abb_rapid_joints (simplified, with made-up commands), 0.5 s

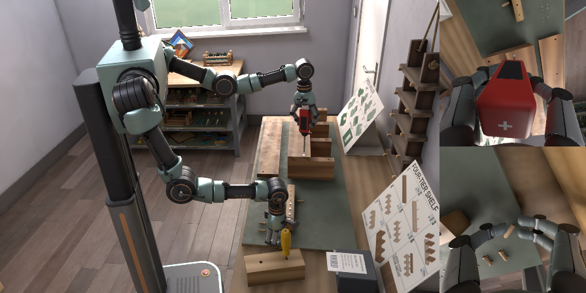R joints 10 2 72 2 -82 126, 469 -253 820, 0 0 -100, -60 -80 0, 15, tips 0 -17 130, 12 16 131, -12 15 130. L joints 57 -11 45 -4 -101 -27, 673 124 1094, 3 -4 -100, -82 57 -4, 35, tips 0 25 144, 12 -28 146, -12 -27 146. Torso joints 887. Base. Camera 285 -1157 1784, 1 86 -51, 99 -7 -10
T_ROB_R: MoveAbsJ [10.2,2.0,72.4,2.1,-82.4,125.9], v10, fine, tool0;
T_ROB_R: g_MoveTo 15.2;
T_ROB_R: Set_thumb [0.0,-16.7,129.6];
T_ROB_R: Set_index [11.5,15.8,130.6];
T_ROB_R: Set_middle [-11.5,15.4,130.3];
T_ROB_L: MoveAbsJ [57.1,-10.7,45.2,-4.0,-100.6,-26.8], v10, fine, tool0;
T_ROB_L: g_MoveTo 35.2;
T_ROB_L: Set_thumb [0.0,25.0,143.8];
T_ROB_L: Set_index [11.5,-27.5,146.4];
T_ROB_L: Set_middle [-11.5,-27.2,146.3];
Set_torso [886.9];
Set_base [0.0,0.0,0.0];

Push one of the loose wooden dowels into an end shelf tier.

T_ROB_R: MoveAbsJ [10.7,2.1,70.2,2.2,-80.7,125.8], v20, fine, tool0;
T_ROB_R: g_MoveTo 15.0;
T_ROB_R: Set_thumb [0.0,-16.8,129.7];
T_ROB_R: Set_index [11.5,15.5,131.1];
T_ROB_R: Set_middle [-11.5,15.5,130.2];
T_ROB_L: MoveAbsJ [57.2,-10.7,45.0,-4.0,-100.7,-26.8], v10, fine, tool0;
T_ROB_L: g_MoveTo 20.1;
T_ROB_L: Set_thumb [0.0,-8.1,128.2];
T_ROB_L: Set_index [11.5,2.0,136.1];
T_ROB_L: Set_middle [-11.5,1.3,135.7];
